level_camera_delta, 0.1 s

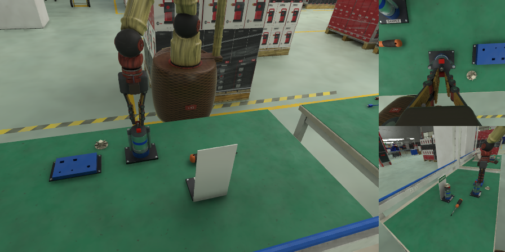R -171 516 722, 0 100 0, -96 0 -27, 15. Base. Camera 677, 3 60 80, 100 -4 0

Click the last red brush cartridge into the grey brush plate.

R500513501500500500493
